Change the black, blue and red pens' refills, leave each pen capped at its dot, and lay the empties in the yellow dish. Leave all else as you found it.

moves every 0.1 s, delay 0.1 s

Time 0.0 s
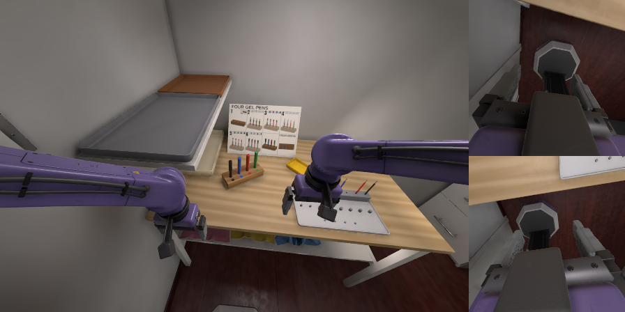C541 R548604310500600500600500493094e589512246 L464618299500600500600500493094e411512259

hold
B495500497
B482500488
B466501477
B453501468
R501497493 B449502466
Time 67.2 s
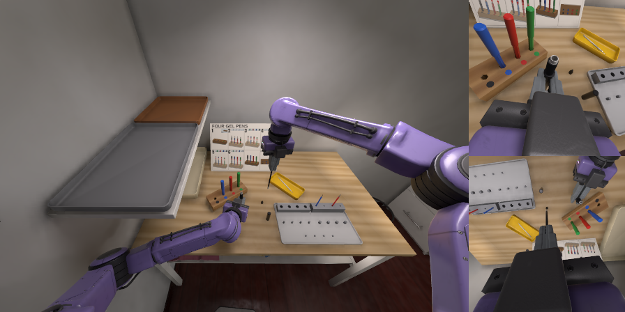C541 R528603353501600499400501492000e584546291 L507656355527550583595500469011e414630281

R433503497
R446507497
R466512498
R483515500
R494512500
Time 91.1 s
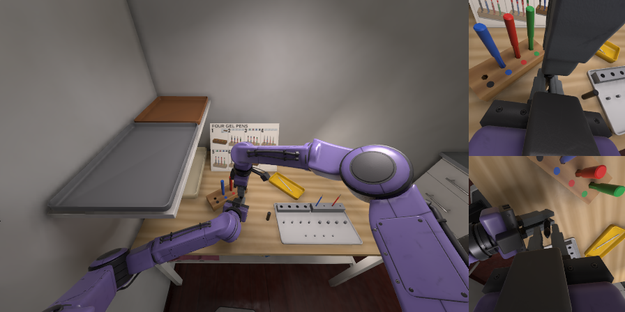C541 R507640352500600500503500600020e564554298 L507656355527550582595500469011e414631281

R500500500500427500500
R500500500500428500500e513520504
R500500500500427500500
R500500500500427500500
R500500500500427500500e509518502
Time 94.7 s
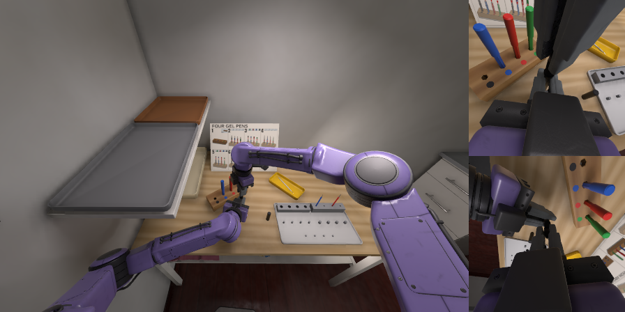C541 R507640352499600500478500598011e565555299 L508656355527550582595501468011e414631281

R501499500500573499500e485483495
R500499500500573499500
R500500500500573499500
R500500500500573500500
R501500500500573500500e481484492
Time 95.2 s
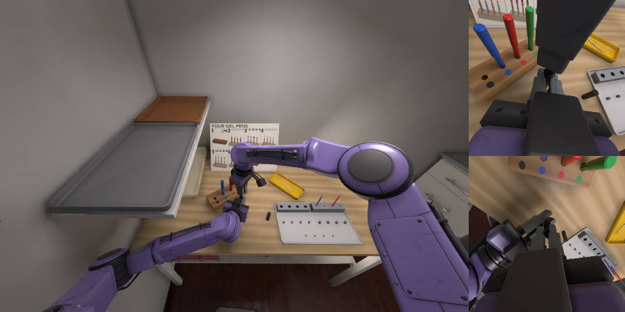C541 R506640352499600500573500568011e558548296 L508656355527550582595501469011e414631281

R501499500500573500500
R501499500500573500500
R500499500500573499500e478488491
R500499500500569499500
R500499500500562500500
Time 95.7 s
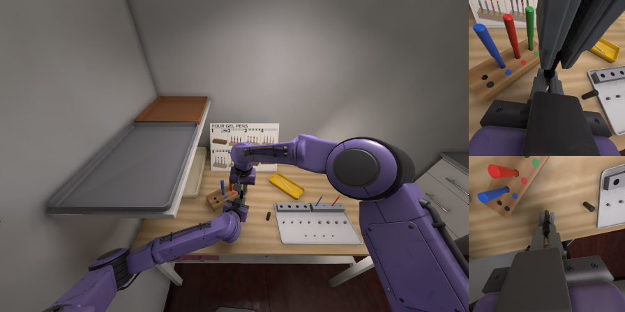C541 R507640352500600500596500472011e549543293 L508656355527550582595500469011e414631281

R500500500500546500500
R500500500500531500514
R500499500500516500508
hold
hold
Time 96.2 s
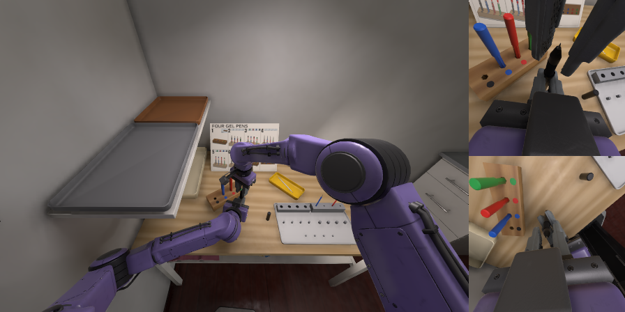C541 R507640352500600500574500433019e545541291 L507656355527550582595500469011e414631281

R500500500500496500500
R500500500500477500500
R500500500500454500500
R501500500500437500500e521509509
R501500500500430500500
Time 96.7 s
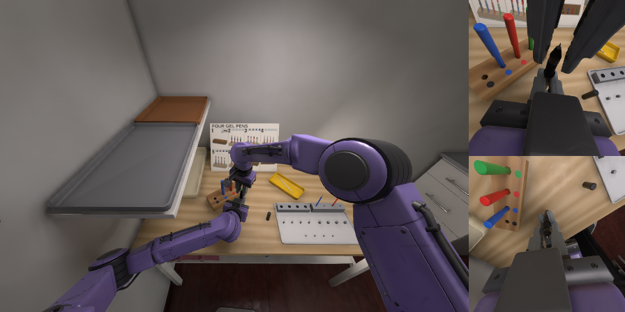C541 R507639352500600500594500467019e549543293 L508656355527550582595500469011e414631281

R500500500501428500500
R500500500501427500500e523513509
R500500500501427500500
R500500499500427500500
R500500500500427500500
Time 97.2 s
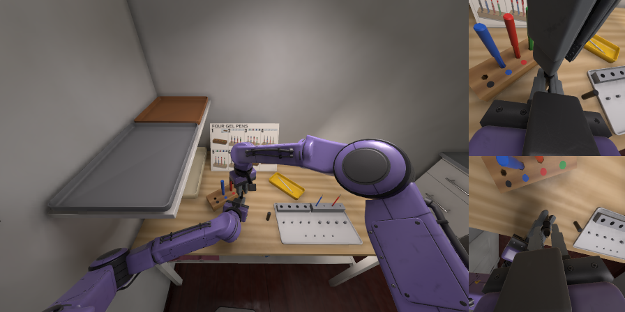C541 R507640352500600500577500564019e558548296 L507656355527550582595500469011e414631281

R500500500500427500500e519519507
R500500500500427500500
R500500500500427500500
R500500500500427500500
R500500500501427500500e514519505
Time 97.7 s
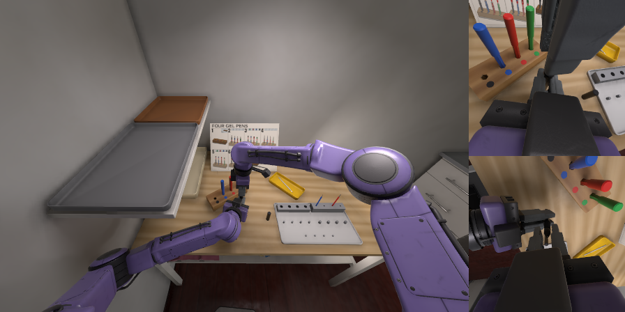C541 R507639352500600499483501599019e564555299 L507655355527550582595500469011e414631281

R500500500501427500500
R500500500501427500500
R501500500500427500500e511520503
R500500500500427500500
R500500500500427500500
